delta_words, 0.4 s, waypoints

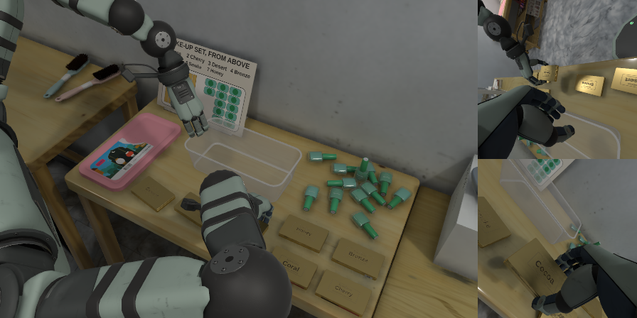R 15 714 512, -1 100 -2, 53 2 85, 55, tips 13 3 104, 17 70 105, 3 70 105, -11 70 102. L -112 609 704, 7 95 29, -47 -22 85, 22, tips 13 -22 105, 18 -57 105, 3 -56 105, -10 -57 102. Base. Camera 795, -1 71 70, 100 1 0

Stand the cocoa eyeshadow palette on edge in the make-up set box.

R left 10 up 27 away 12 tipnear 10 cw 6 tipleft 9 close 15t500521499i500489499m500495499r500496500 L left 15 up 10 near 43 tipaway 12 cw 22 tipleft 1 close 1t500500500i500500500m500500500r500499500 B500500500
